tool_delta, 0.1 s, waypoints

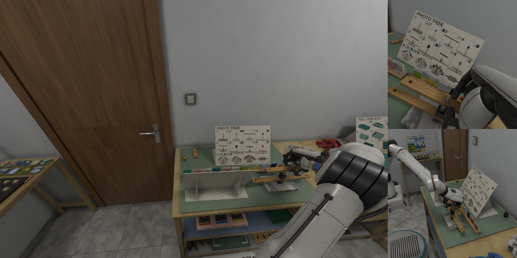R 568 621 530, -26 97 -1, -11 -2 99, 10, tips 25 44 155, 25 85 157, 9 65 89, -14 61 79, -31 59 72. Base. Camera 775, 0 53 85, 100 0 0

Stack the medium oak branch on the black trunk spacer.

R491500533501501500490t502516494i503484492m500499501r500500500l501499501 B500501500
